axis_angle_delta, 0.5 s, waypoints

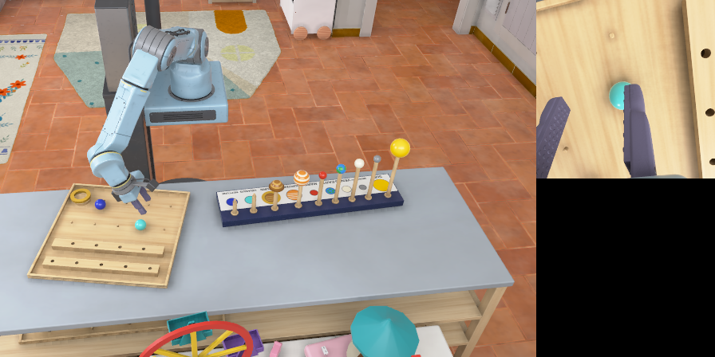R -109 -538 101, 41 -9 -91, -21 -98 1, 46. Camera 27 -1695 1199, 15 75 -65, 99 -15 5

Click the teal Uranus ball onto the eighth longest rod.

position: -3.0 -0.4 -2.6; rotation: 0.09 1.00 0.00 1.6
